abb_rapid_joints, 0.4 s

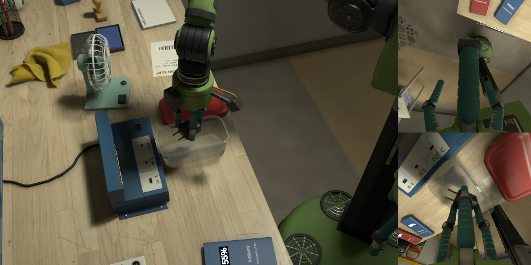R joints -6 130 -29 122 -71 41 -113, 328 -450 993, 6 -6 -100, -77 -64 -1, 42. L joints 110 12 -89 79 -72 98 -111, 477 0 1160, 0 0 -100, 0 -100 0, 102. Torso joints 778. Camera 887 -85 1761, -55 -34 -76, -50 87 -2
T_ROB_R: MoveAbsJ [-6.0,129.6,-28.8,122.0,-70.8,41.0,-112.7], vmax, fine, tool0;
T_ROB_R: g_MoveTo 42.1;
T_ROB_L: MoveAbsJ [109.8,11.5,-88.9,79.0,-71.7,98.4,-110.9], vmax, fine, tool0;
T_ROB_L: g_MoveTo 102.0;
Set_torso [778.4];

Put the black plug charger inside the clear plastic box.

T_ROB_R: MoveAbsJ [-17.3,126.5,-26.8,120.9,-80.4,33.3,-104.7], vmax, fine, tool0;
T_ROB_R: g_MoveTo 33.5;
T_ROB_L: MoveAbsJ [109.9,11.6,-88.9,79.2,-71.7,98.4,-110.8], vmax, fine, tool0;
